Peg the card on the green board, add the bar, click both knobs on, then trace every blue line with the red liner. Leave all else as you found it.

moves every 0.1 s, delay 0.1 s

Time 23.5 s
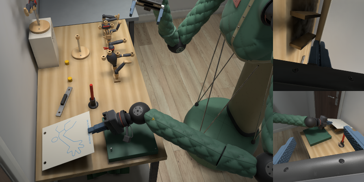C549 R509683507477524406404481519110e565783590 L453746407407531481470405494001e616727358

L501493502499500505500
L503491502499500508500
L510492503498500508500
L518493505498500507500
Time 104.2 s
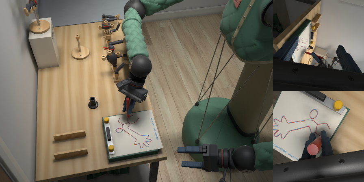C549 R491747432474590465419500559013e501716576 L539732371405526517474403505088e676624344

R510501507
R509501506
R508501506
hold
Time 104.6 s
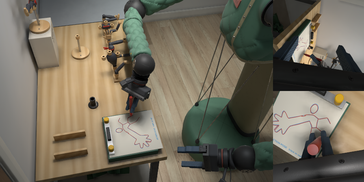C549 R494747434474590465419500559013e501717578 L539732371405526517474403505088e676624344

hold
hold
R501498502
R499496503
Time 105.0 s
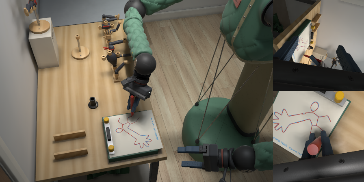C549 R495747435474590465419500559013e501717579 L539732371405526517474403505088e676624344

R493491505500502500500
R485486508500503500500e499497500
R476483513500505500500
R467483517500506500500
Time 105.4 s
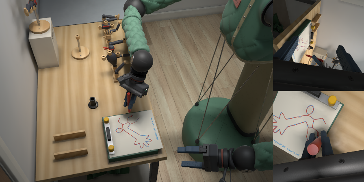C549 R489743438473590466422500563013e500715581 L539732371405526517474403505088e676624344

R460484521500507501500
R455485523500508501500
R454488523499509500500
R454492523499509500500
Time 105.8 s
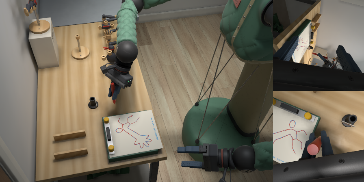C549 R470737447469590469430500571013e498710588 L539732371405526517474403505088e676624344

R456497522500508501500
R459502521500507501500
R467506518500506501500
R476508513500505500500
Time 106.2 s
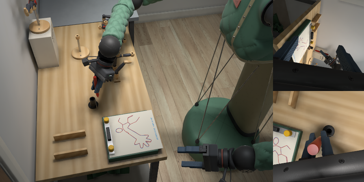C549 R452739455466590473438500578013e497709593 L539732371405526517474403505088e676624344

R487507508
R495504504
R499501502
hold
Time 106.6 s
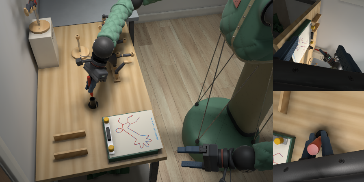C549 R448741457465590474440500580013e497709594 L539732371405526517474403505088e676624344

hold
R501502501
R501506501
R501510501
R501513501
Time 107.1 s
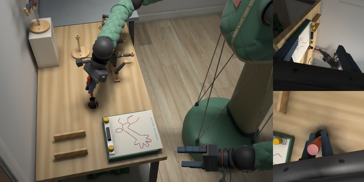C549 R448743457465590474440500580013e498711594 L539732371405526517474403505088e676624344

R501517501
R501518501
R501515501
R501510501
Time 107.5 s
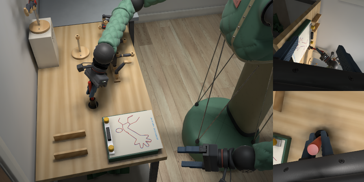C549 R449751457465590474440500580013e499714594 L539732371405526517474403505088e676624344

R501505501
hold
hold
R501498502500501500506
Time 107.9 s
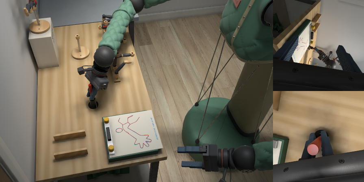C549 R449754457465590474440500580013e500715594 L539732371405526517474403505088e676624344

hold
R501499501500500501516
R501498501
R502497502500500500517
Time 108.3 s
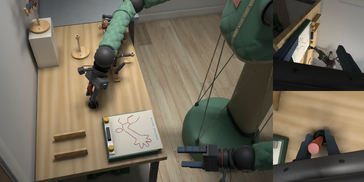C549 R449754457464590474440499580029e500715594 L539732371405526517474403505088e676624344

R505494505
R509490507500500500510
R513483511
R517475514499500500511
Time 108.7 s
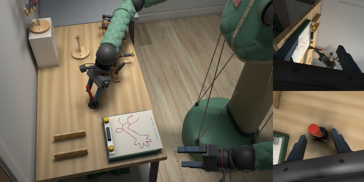C549 R451751459465590474440500580056e500714596 L539732371405526517474403505088e676624344

R521467516e499496510
R522462517500500500509e498493510
R521463516e496488508
R518468513500500500504e496488506
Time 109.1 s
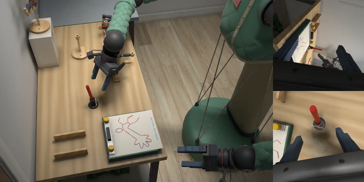C549 R460737465464590473440500580076e499712602 L539732371405526517474403505088e676624344

R513476510e498494502
R509484507e498495499
R505492504e499498497
hold
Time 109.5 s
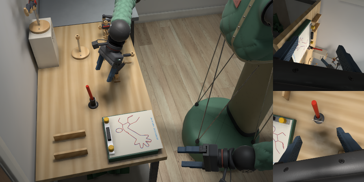C549 R465728469464590473440500580080e498707606 L539732371405526517474403505088e676624344

hold
hold
hold
hold
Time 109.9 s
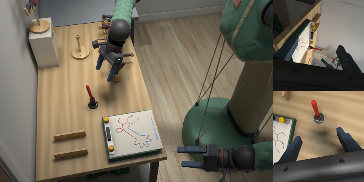C549 R465729469464590473440500580080e498708606 L539732371405526517474403505088e676624344

hold
hold
hold
hold
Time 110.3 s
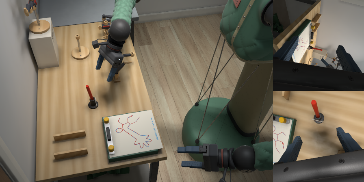C549 R465729469464590473440500580080e498708606 L539732371405526517474403505088e676624344

done
